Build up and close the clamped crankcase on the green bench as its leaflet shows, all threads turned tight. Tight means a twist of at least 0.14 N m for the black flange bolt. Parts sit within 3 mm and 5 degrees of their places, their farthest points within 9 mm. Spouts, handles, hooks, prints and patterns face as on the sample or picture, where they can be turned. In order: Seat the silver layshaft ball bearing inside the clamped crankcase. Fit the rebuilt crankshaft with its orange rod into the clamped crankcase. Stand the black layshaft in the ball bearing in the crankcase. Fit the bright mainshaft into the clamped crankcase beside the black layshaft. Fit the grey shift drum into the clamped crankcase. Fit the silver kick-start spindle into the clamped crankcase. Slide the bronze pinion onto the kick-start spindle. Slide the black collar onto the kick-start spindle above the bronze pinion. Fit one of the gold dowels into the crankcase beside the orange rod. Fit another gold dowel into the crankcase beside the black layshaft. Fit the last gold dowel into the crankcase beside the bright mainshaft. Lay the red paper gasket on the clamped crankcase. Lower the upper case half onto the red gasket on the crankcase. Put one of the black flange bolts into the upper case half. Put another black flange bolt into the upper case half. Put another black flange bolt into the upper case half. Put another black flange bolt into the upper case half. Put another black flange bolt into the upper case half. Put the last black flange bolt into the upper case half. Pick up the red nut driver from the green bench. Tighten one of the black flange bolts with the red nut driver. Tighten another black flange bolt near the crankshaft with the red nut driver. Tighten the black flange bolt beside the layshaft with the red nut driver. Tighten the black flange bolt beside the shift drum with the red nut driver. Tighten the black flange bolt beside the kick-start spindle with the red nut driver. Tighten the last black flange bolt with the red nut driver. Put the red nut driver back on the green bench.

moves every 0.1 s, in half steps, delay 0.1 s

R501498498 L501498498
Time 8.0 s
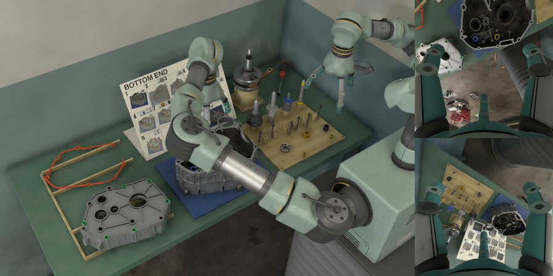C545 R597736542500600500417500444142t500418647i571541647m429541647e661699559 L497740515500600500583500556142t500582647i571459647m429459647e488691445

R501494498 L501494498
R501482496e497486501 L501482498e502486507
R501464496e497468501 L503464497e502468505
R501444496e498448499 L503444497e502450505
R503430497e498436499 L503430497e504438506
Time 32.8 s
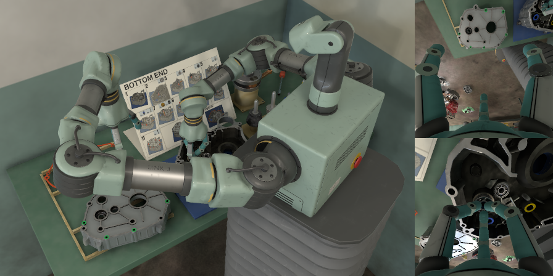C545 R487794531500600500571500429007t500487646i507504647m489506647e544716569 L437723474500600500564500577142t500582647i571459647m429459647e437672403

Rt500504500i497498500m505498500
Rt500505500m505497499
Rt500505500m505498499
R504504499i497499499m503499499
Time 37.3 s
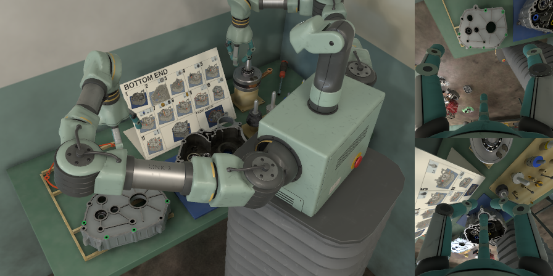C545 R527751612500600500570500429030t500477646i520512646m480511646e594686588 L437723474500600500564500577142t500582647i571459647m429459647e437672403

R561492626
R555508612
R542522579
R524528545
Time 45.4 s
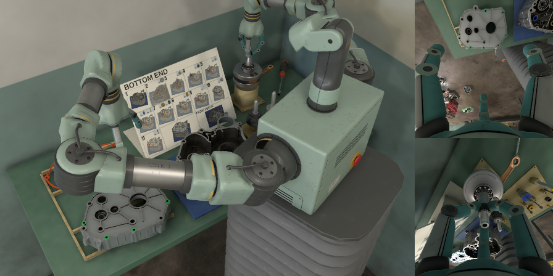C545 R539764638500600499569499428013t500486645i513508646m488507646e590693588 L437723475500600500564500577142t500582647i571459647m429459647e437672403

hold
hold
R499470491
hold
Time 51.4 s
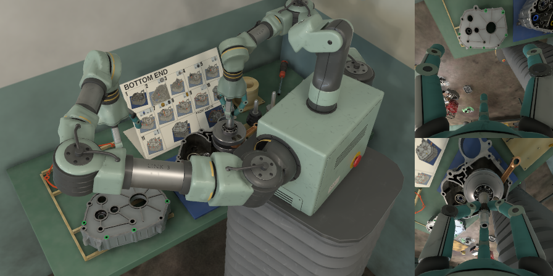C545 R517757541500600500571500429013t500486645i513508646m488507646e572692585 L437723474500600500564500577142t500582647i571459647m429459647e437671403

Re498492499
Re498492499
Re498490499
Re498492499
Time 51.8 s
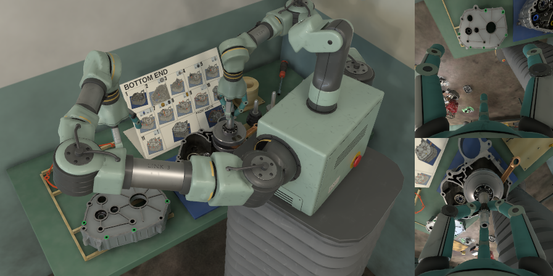C545 R518757541500600500571500429013t500486645i513508646m488507646e572693585 L437723474500600500564500577142t500582647i571459647m429459647e437671403

Re496490499
Re498488499
Re496490499
Re498488499
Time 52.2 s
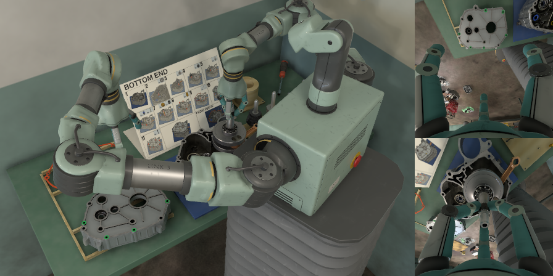C545 R517757541500600500571500429013t500486645i513508646m488507646e572693585 L437723474500600500564500577142t500582647i571459647m429459647e437671403

Re496490499
Re496492499
Re498490499
R501480496e496490499
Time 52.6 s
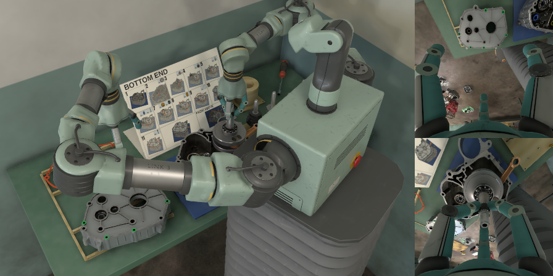C545 R518757541500600500571500429013t500486645i513508646m488507646e572693585 L437723474500600500564500577142t500582647i571459647m429459647e437671403

R503486497500498500500e496496499
R503492499e496498499
R503498499e498500499
R502502501500498500500e500502500
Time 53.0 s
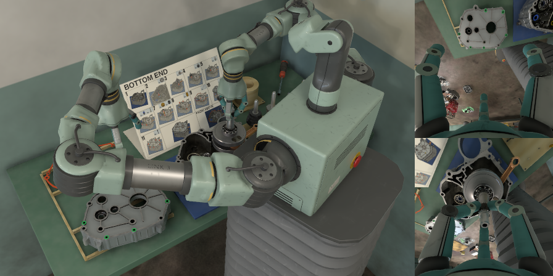C545 R517758541500600500571500430013t500486645i513508646m488507646e572693585 L437723474500600500564500577142t500582647i571459647m429459647e437671403

R503502499e496492501
R503502499e498494499
R503504497
R504506495
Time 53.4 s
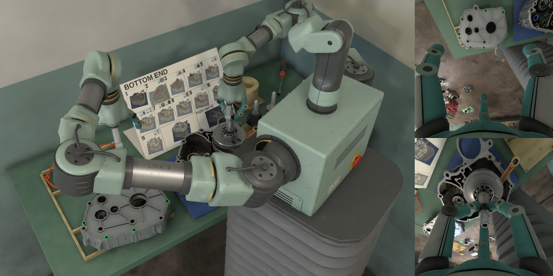C545 R518762542500600499572499430013t500486645i513508646m488507646e572694585 L437723474500600500564500577142t500582647i571459647m429459647e437671403

R504510495
R504510495
R504510495
R504508495
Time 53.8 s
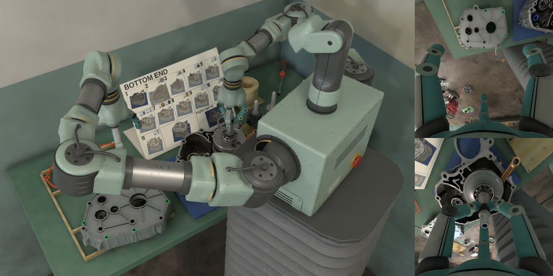C545 R517766541500600500572500430013t500486645i513508646m488507646e572697585 L437723474500600500564500577142t500582647i571459647m429459647e437671403

R506510496
hold
hold
Ri459476457m539477458
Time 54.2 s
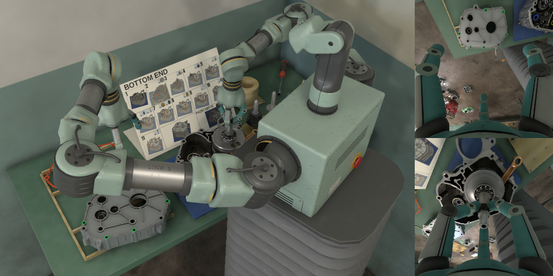C545 R517766541499600500572501430013t500485645i513508646m488507645e572697585 L437723474500600500564500577142t500582647i571459647m429459647e437671403

hold
hold
R511520493t500528481i466480470m533481471
R508516495t500510495i486492493m513493493
Rt500499500i500500501m499500500
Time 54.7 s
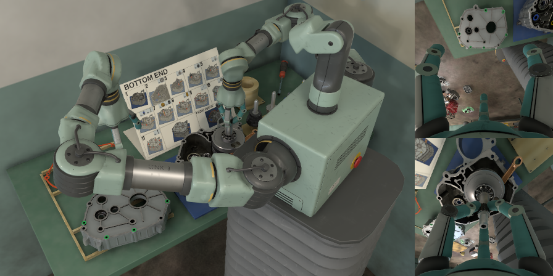C545 R517766542499600500572501430013t500485645i513508646m488507645e572697585 L437723474500600500564500577142t500582647i571459647m429459647e437671403

R508514495t500499500i501501500m498501500
Rt500498500i502502500m498502500
Rm498502500
hold
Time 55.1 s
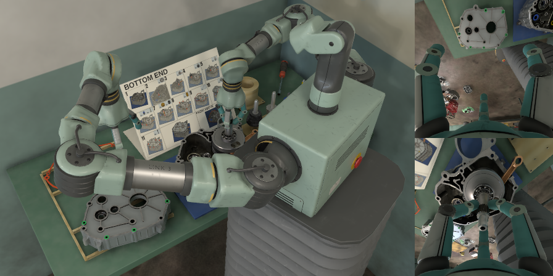C545 R517767541499600500572500430020t500481646i516509646m486508646e572698585 L437723474500600500564500577142t500582647i571459647m429459647e437671403

Rt500500499
hold
R507490498
R505474498t500502499
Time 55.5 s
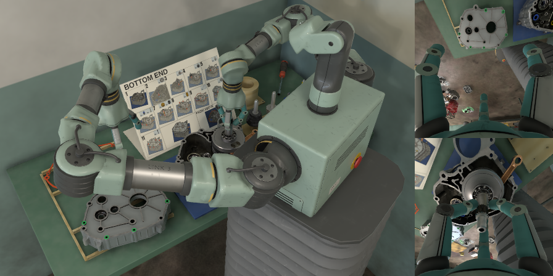C545 R517768541500600500572500430022t500479646i516509646m485509646e572698585 L437723474500600500564500577142t500582647i571459647m429459647e437671403

R504450499t500503499
R504430501t500504499
R506416506
R513414517t500504499
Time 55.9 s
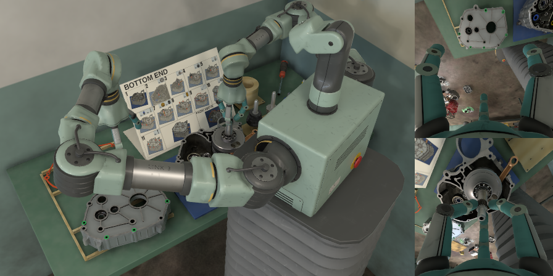C545 R518761541500600500572500430022t500479646i516509646m485509646e572695585 L437723474500600500564500577142t500582647i571459647m429459647e437671403

R528426546i501501500m499500500
R544446578t500499501i502501500m497501501
R558476604500502500500t500497501m497502501
R564504617t500496501i502501500
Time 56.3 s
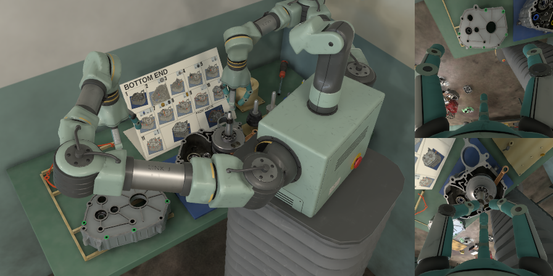C545 R521750549500600500572500430022t500482646i517510646m483509646e579687586 L437723473500600500564500577142t500582647i571459647m429459647e437671403

R566530618m498501500
R565544615502502501500
R564556611
R565562609503504499500i501500500
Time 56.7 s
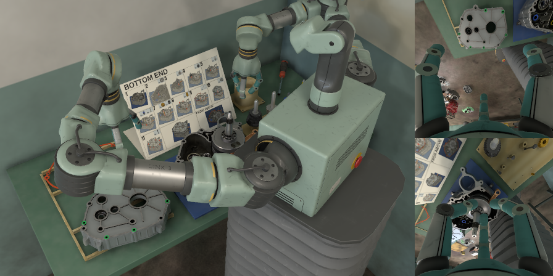C545 R532756569500600499571500429027t500478646i518511646m481511646e600689588 L437723474500600500564500577142t500582647i571459647m429459647e437671403

R562570604t500499500
R560576598
R551584582
R541588564
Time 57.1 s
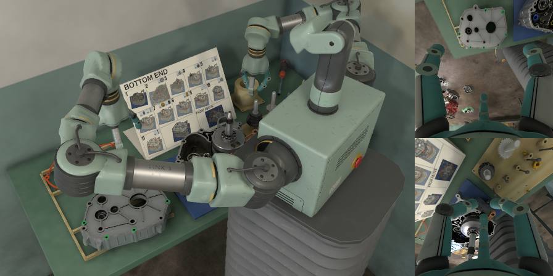C545 R540766584500600500570499429028t500478646i519511646m481511646e609693587 L437723474500600500564500577142t500582647i571459647m429459647e437671403

R527574537
R513554517
R504532506
hold
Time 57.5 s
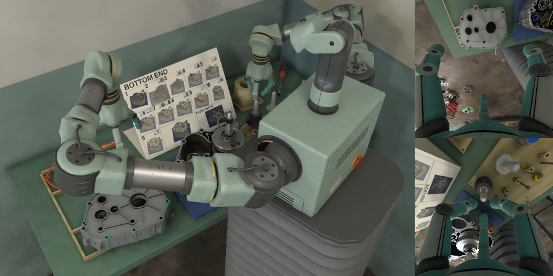C545 R544778590500600500570500429028t500478646i519511646m481511646e612698586 L437723474500600500564500577142t500582647i571459647m429459647e437671404

R501506498
hold
hold
hold
hold
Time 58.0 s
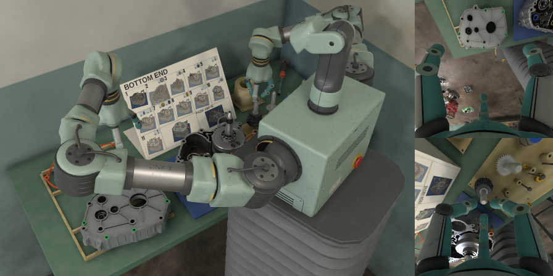C545 R544779591500600500570500428028t500478646i519511646m481511646e612699586 L437723474500600500564500577142t500582647i571459647m429459647e437671404

hold
hold
R502500501
R502502501
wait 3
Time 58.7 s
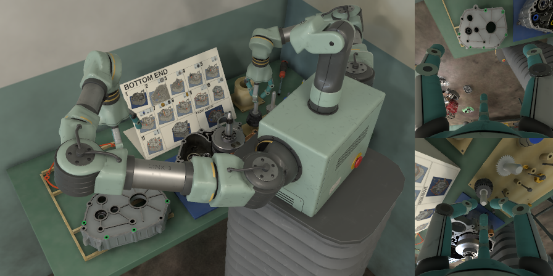C545 R544780591500600500570500428028t500478646i519511646m481511646e612699586 L437723474500600500564500577142t500582647i571459647m429459647e437671404

R500506500e493498502
R502516501e489500502
R502528501e487508502
R502534501
R500534500
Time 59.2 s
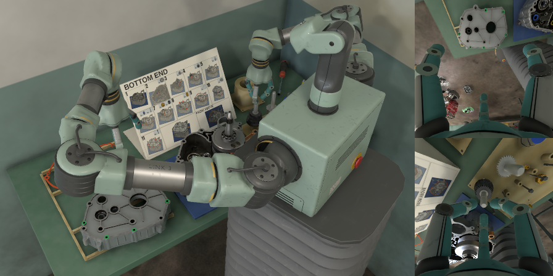C545 R544782591500600500570500429028t500478646i519511646m481511646e611699586 L437723474500600500564500577142t500582647i571459647m429459647e437671404

R501528498t500503500i497499500m503498500
R501520498t500504500i496498500m504498500
hold
Rt500504500i496498500m504498500
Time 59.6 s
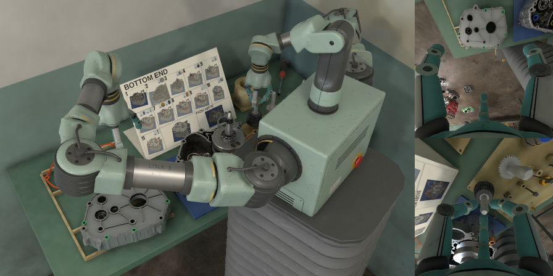C545 R544787591500600500570500428024t500480646i517510646m483510646e610702586 L437723474500600500564500577142t500582647i571459647m429459647e437671403

R501500498t500504500i496498500m504498500
Rt500504500i496498500m504498500
Rt500504500i496498500m500499500
Rt500504500i498499500m499500500
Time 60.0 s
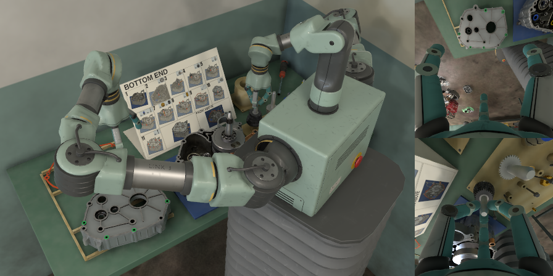C545 R544788591500600500570500428015t500485646i513508647m487508647e610702586 L437723474500600500564500577142t500582647i571459647m429459647e437671403

Rt500500501i499499499m501499499
Rt500510495i485491491m517491491
Rt500520487i473484480m529484480
Rt500525483i469482474m533482474
Rt500519488i474486481m527485481
hold
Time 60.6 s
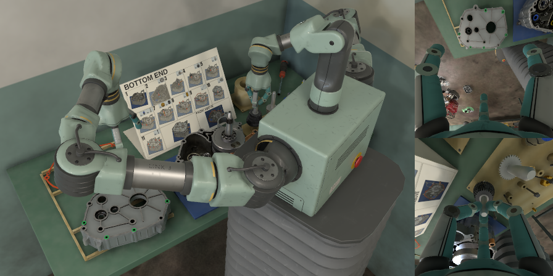C545 R544788591500600500570500429010t500488645i511506646m488506646e610702586 L437723474500600500564500577142t500582647i571459647m429459647e437671403

hold
Rm527486481
hold
R503494497
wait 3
R501482498
R501468498
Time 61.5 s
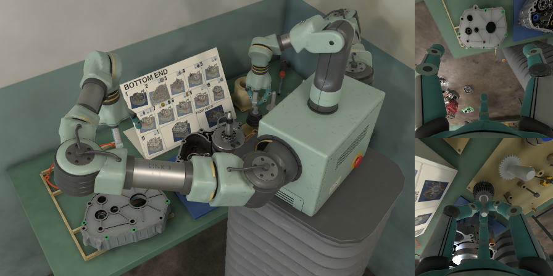C545 R545788591500600500570500428010t500488645i511506646m488506646e610702586 L437723474500600500564500577142t500582647i571459647m429459647e437671403

R501448498t500520487i472486479m528485479
R499428497t500523485i469484475m531483475
R490406492t500526482i467482471m534482471
R476394485t500527481i466481469m535481469
